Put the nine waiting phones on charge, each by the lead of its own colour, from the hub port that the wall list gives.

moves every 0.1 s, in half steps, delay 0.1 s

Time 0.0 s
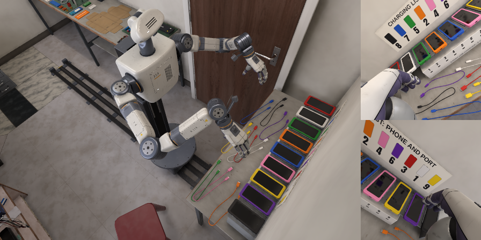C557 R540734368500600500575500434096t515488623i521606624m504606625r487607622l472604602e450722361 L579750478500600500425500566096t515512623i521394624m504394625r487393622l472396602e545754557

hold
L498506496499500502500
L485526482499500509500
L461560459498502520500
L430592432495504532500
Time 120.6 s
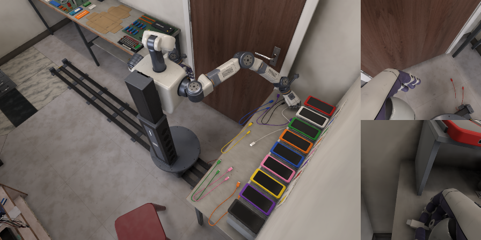C557 R664831487534593517546500411001t518534606i519557608m507544568r490540560l479540555e568739506 L482831562506574433432454443096t515512623i521394624m504394625r487393622l472396602e390824566

R500460500m500500497r500501498
R500472500t500502499l500501499
Rm500501498l500501499
Rr499501499
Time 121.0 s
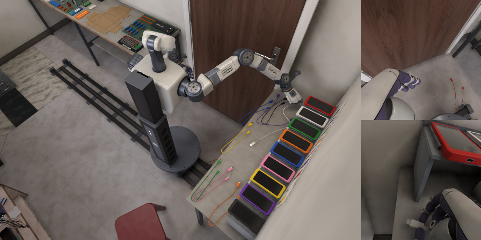C557 R663825487534593517546500411001t518534606i519557608m507544566r490541559l479540553e567735505 L482831562506574433432454443096t515512623i521394624m504394625r487393622l472396602e390824566

R500502500
hold
hold
R488462500500504500500
R477422500500506500500
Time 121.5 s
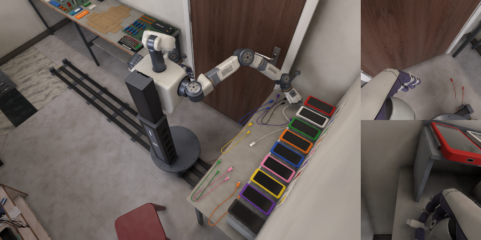C557 R663825487534593517546500411002t518534606i519557608m507545565r490542558l478541553e567735505 L482831562506574433432454443096t515512623i521394624m504394625r487393622l472396602e390824566

R469396501500508500500r500501500
R466394499499510502500
R466394499499514502500
R465402496500518500500t501503499i501494497r500500499l500501499
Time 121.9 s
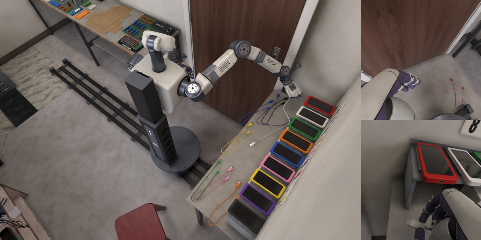C557 R658806487534593515541500409002t518534606i519557608m507545565r490542558l478541553e561719507 L481831562506574433432454443096t515512623i521394624m504394625r487393622l472396602e390824566

R463424488500526500500t501504498i501494496m500500499r500501499
R462448483499534502500t501505498i501493496r500501498
R467472481499538502500t500506497i501492495m500500499l500500499
R473484480499538502500
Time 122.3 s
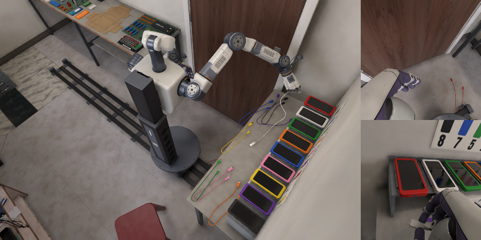C557 R650790484536593509524500403002t518534606i519557608m507545564r490543557l478542552e553708509 L481831562506574433432454443096t515512623i521394624m504394625r487393622l472396602e390824566

R472494477499538502500m500500499
R472498477499538502500t501503499i502494496
R472500477499540502500t501501500i501496497
R473500478499540502500m500500501r500500501l501500501
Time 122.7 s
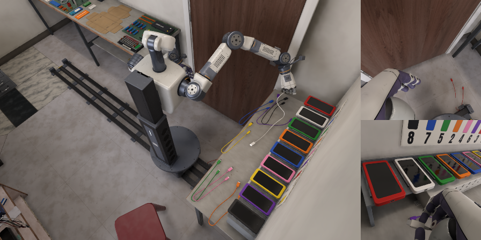C557 R643788479536593497493499400001t518534606i519557608m507545563r490543556l478541551e552711512 L482831562506574433432454443096t515512623i521394624m504394625r487393622l472396602e390824566

R475500479499538502500
R474502476499538502500m500500502r500499501
R473502475499538502500
R474502476499538502500
